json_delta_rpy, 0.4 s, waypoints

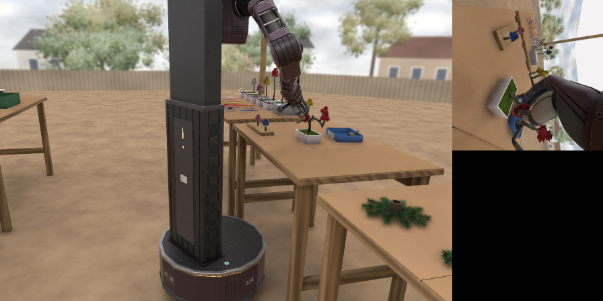R 306 -245 858, 58 -28 -77, 58 80 15, 14, tips 13 27 104, 17 54 105, 4 54 105, -11 49 102, -23 50 92. Base. Camera -895 -1064 1119, 65 71 -29, 74 -67 2

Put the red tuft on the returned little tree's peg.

{"arm": {"position": {"x": 18.6, "y": 4.2, "z": 19.7}, "rotation": {"roll": -14.6, "pitch": -6.9, "yaw": 8.3}, "grip": 0.00, "thumb": {"thumb_x": 0.9, "thumb_y": 8.4, "thumb_z": -2.6}, "index": {"index_x": -0.4, "index_y": -6.2, "index_z": -1.8}, "middle": {"middle_x": 0.2, "middle_y": -2.9, "middle_z": -1.0}, "ring": {"ring_x": 0.0, "ring_y": -0.1, "ring_z": 0.0}, "little": {"little_x": 0.0, "little_y": -0.1, "little_z": 0.0}}}
